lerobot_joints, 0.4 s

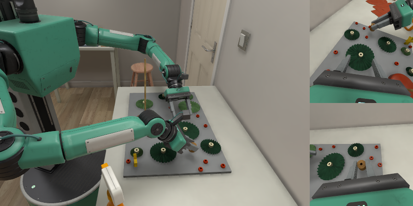R joints 74 36 -80 81 -114 39 14, 808 -131 76, 62 44 -64, 58 -82 0, 24. L joints 76 35 -85 88 -100 37 -2, 732 46 74, 44 -62 -65, -82 -58 1, 67. Torso joints 545. Base. Camera 828 -668 591, -25 80 -55, 95 32 2
{"right_j1.pos": 74.1, "right_j2.pos": 35.7, "right_j3.pos": -80.4, "right_j4.pos": 80.9, "right_j5.pos": -113.9, "right_j6.pos": 39.0, "right_j7.pos": 14.5, "right_grip.pos": 22, "left_j1.pos": 75.9, "left_j2.pos": 34.6, "left_j3.pos": -84.8, "left_j4.pos": 88.3, "left_j5.pos": -99.6, "left_j6.pos": 37.1, "left_j7.pos": -2.3, "left_grip.pos": 61, "t1.pos": 545.4, "forward.pos": 0.0, "left.pos": 0.0, "turn_left.pos": 0.0}

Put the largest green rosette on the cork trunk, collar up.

{"right_j1.pos": 80.7, "right_j2.pos": 38.7, "right_j3.pos": -80.0, "right_j4.pos": 91.4, "right_j5.pos": -110.7, "right_j6.pos": 45.7, "right_j7.pos": 17.5, "right_grip.pos": 18, "left_j1.pos": 75.9, "left_j2.pos": 34.3, "left_j3.pos": -84.8, "left_j4.pos": 87.8, "left_j5.pos": -99.6, "left_j6.pos": 36.9, "left_j7.pos": -2.7, "left_grip.pos": 54, "t1.pos": 544.1, "forward.pos": 0.1, "left.pos": -0.2, "turn_left.pos": 0.0}
